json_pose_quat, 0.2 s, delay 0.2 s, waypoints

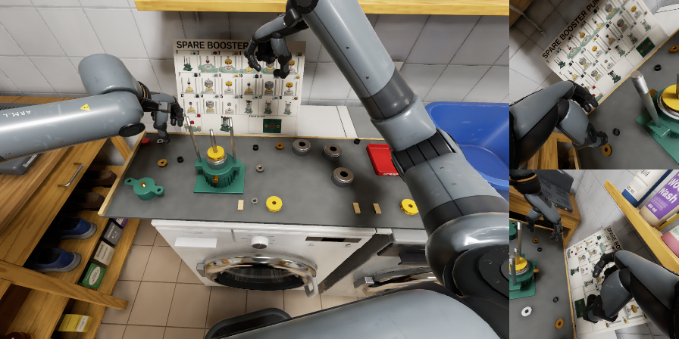R 621 -155 276, -1 0 -100, 81 58 0, 20, tips 17 21 108, 26 71 109, 6 44 74, -13 40 66. L 616 111 149, 0 3 -100, -93 37 1, 52, tips 17 -12 124, 27 -81 125, 6 -81 125, -13 -41 66. Base. Head -12 52. Camera 124 -16 546, 61 -13 -78, -21 -98 0
{"right": {"position": [0.621, -0.155, 0.276], "rotation": [0.002, -0.456, -0.890, 0.001], "gripper": 0.020, "thumb": [0.017, 0.021, 0.108], "index": [0.026, 0.071, 0.109], "middle": [0.006, 0.044, 0.074], "ring": [-0.013, 0.040, 0.066]}, "left": {"position": [0.616, 0.111, 0.149], "rotation": [0.010, -0.563, 0.826, 0.012], "gripper": 0.052, "thumb": [0.017, -0.012, 0.124], "index": [0.027, -0.081, 0.125], "middle": [0.006, -0.081, 0.125], "ring": [-0.013, -0.041, 0.066]}, "base": [0.000, 0.000, 0.000], "head": [-0.210, 0.900]}

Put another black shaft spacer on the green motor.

{"right": {"position": [0.621, -0.156, 0.276], "rotation": [0.002, -0.458, -0.889, 0.001], "middle": [0.006, 0.043, 0.073]}, "left": {"position": [0.622, 0.121, 0.071], "rotation": [0.011, -0.565, 0.825, 0.010], "gripper": 0.053, "index": [0.027, -0.080, 0.125]}}
